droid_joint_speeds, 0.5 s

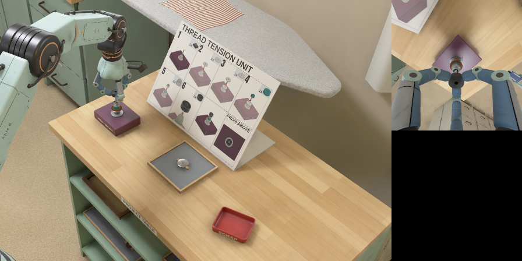R joints -14 38 67 -3 64 -168, 580 147 111, 1 0 -100, -100 -5 -1, 22, tips 0 -20 132, 17 9 132, -16 9 133. Torso joints 192. Camera -287 -783 1136, 60 42 -68, 61 -79 5

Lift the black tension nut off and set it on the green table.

[0.20, -0.37, 0.62, 0.03, -0.25, 0.21, 0.95, 0.000, 0.000, 0.000, 0.000, 0.000, 0.000, 0.000, 0.000, 0.000, 0.000]
